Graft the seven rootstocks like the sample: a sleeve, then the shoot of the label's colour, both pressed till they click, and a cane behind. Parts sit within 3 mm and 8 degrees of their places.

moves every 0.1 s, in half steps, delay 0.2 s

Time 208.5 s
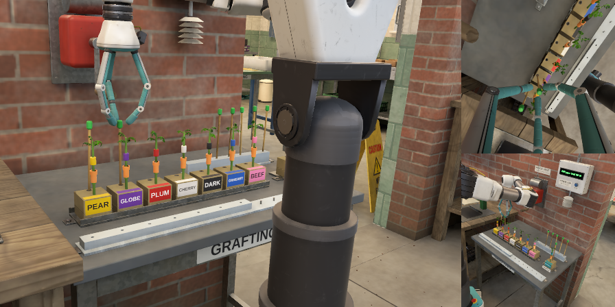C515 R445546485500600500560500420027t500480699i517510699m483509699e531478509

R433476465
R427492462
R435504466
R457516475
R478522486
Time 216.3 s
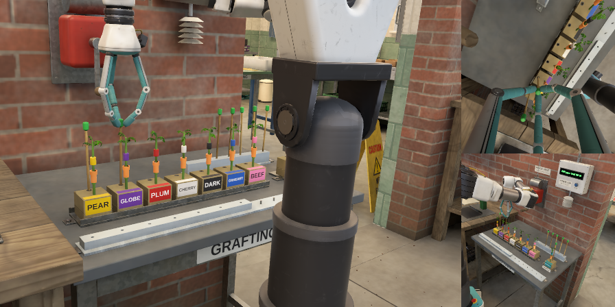C515 R445549487500600500560500420009t500489699i509505699m491506699e531479509

R500492498t500497500i502501500m497501500
R500478498t500492500i507504500m493504500
R500462498
R509454509
R520456527i502501500
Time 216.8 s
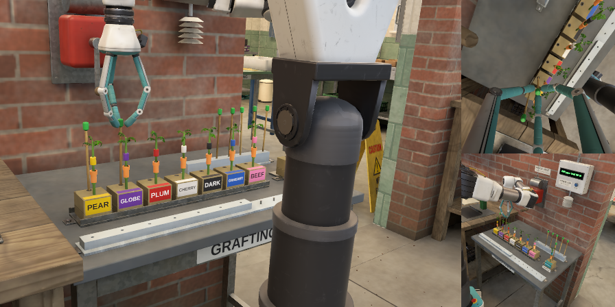C515 R445549487500600500560500420018t500484699i513508699m487508699e531479509

R541468559m499501500
R561482588
R576492611
R584500622
R586502625
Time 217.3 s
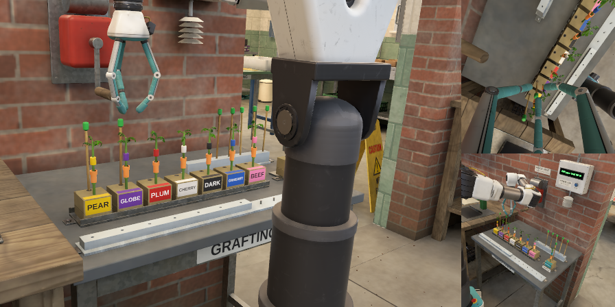C515 R449542492500600500560500420029t500479699i518510699m482511699e537475513

R587504627
R587506627
R587506627
R586506627
R586506627
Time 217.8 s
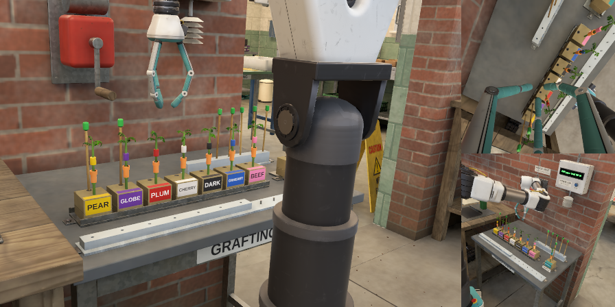C515 R465542516500600500560500420029t500479699i518510699m482511699e556474520

R586504627
R587506627
R586506625
R583508618
R569510600
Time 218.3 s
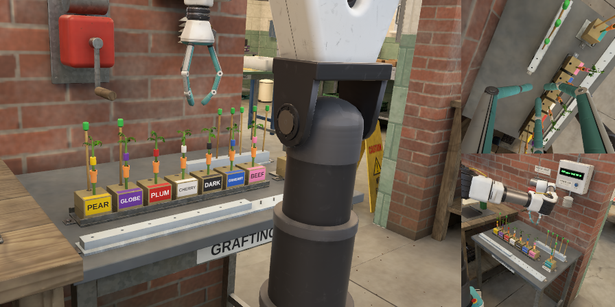C515 R483544544500600499560500420029t500479699i518510699m482511699e570472523

R556514580
R535520550
R520522527
R509518509
hold
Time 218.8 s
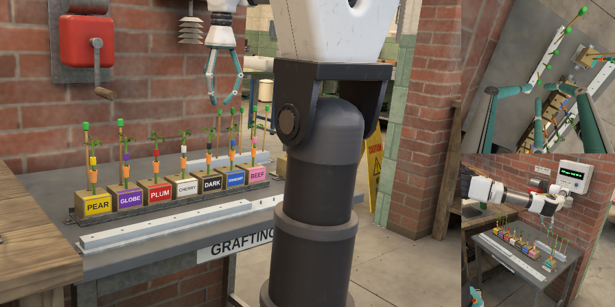C515 R496546563500600499560500420029t500479699i518510699m482511699e576471523

hold
hold
hold
R499512496t500505500i496498500m503498500
R499522496t500511500i491495500m508495500
R499526496i491495500m509495500
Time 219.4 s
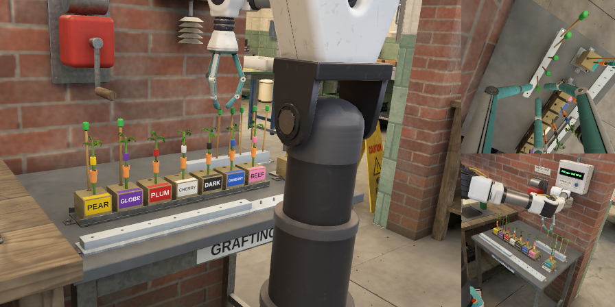C515 R498549565500600500560500420029t500479699i518510699m482511699e576472523

R500520498t500504500i496498500m503498500
Rt500502500i498498500m503498500
Rt500503499i497498499m503498499
R499500496t500507498i491495497m508495497
Rt500509496i488494495m511494495
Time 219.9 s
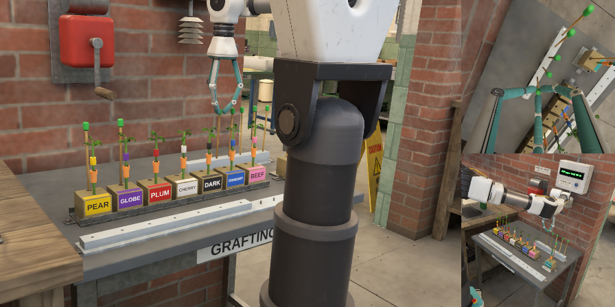C515 R498553565500600500560500420011t500489699i510506699m489507699e576474523

hold
Rt500508497i490494496
R496496497t500507498m510494496
R494492497
R494484497
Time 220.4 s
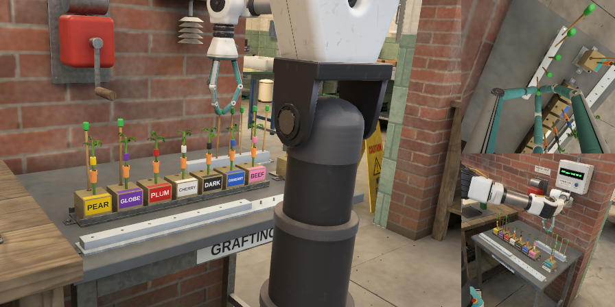C515 R498554565500600500560500420007t500491698i508505699m490506698e576474523

R495474495
R497458495
R497446493
R492440487
R482442473
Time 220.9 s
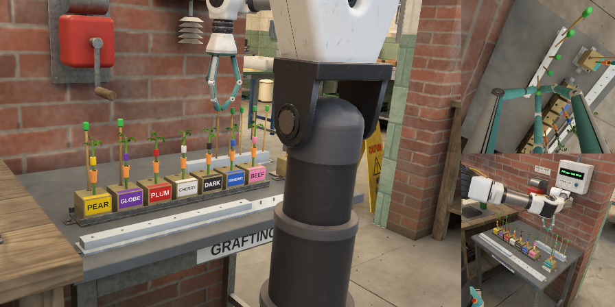C515 R497550565500600500560500420007t500491699i508505699m490506698e576473523

R462452444
R443462414
R424472391
R414480377
R409484370
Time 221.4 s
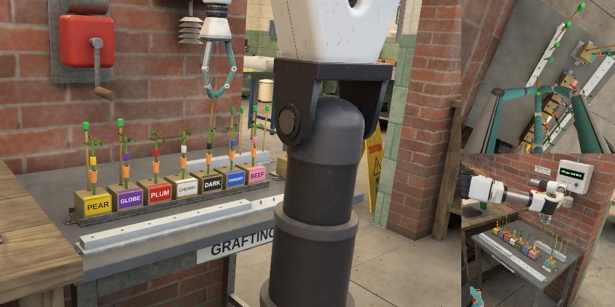C515 R491541557500600500560500420007t500491699i508505699m490506698e575469524

R409486368
R411486369
R411486369
R411488369
R411488369
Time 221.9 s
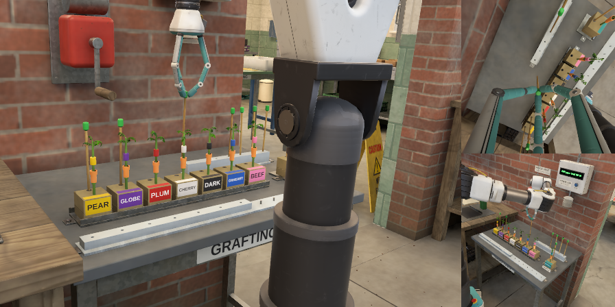C515 R474538533500600500560500420007t500491699i508505699m490506698e563470523

R418490378
R426494393
R444500418
R462506444
R479508466
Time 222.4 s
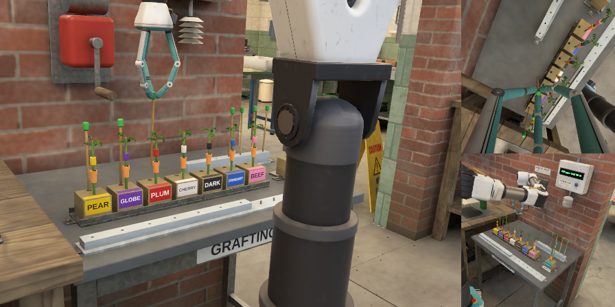C515 R458536510500600500560500420007t500491699i508505699m490506698e547471519

Ri489495496
hold
R499498496
hold
hold
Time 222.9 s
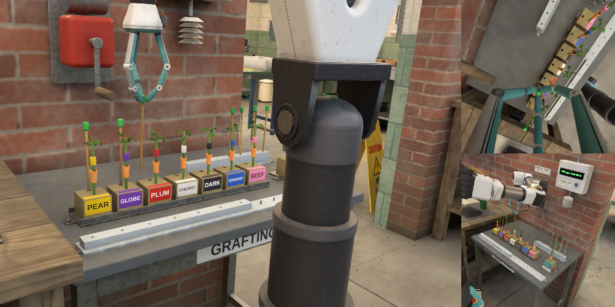C515 R454538504500600500560500420007t500491698i508505699m490506698e542472516

R503498492
R508498489
R515498480
R522500475
R529502468
R532506464
R525510469
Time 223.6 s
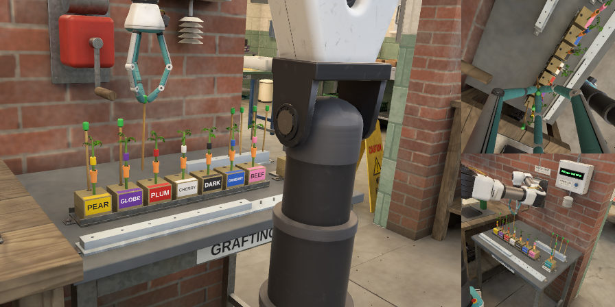C515 R456538502500600500560500420007t500491698i508505699m490506698e543472517

R518516478
R508520487
R503522494
R501516496
hold
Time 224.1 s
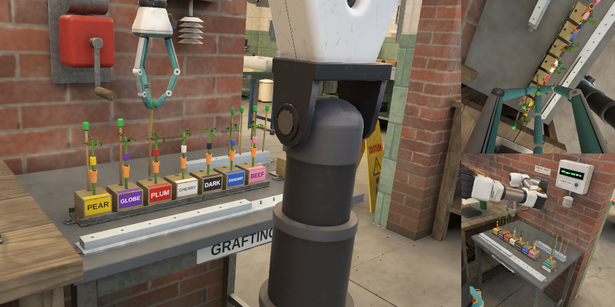C515 R461540497500600500560500420007t500491698i508505699m490506698e547474518

hold
hold
hold
R492514497t500505498i491496496m508495497
R488528498t500504499i492496497m507496498
R486536498i493497497m506497498
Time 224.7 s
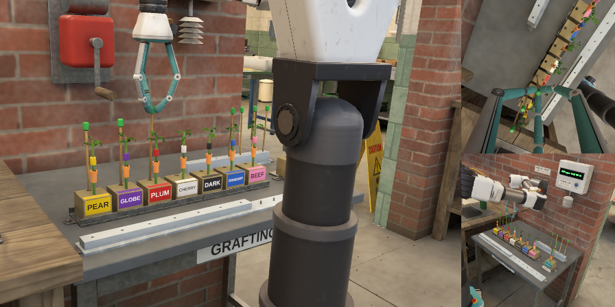C515 R461542497500600500560500420007t500491698i508505699m490506698e547475517

R488534498t500503499i494497498m506497498
R492524497i495498498m505497498
R496516497t500503499
Ri496498498m505498498
hold
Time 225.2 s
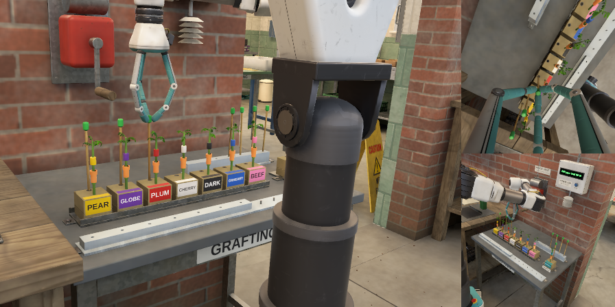C515 R459548497500600500560500420008t500490699i508505699m490506699e546478516

Ri496498499
Rt500502500
hold
Rm504498499
Ri497498499m503498499
Rt500501500i499500500m501499500
R498502498t500499500i501500500m500501500
Rt500499500i501501500m499501500
R499500496t500498500i502501500m498501500
R501496496t500497500i502501500m498501500
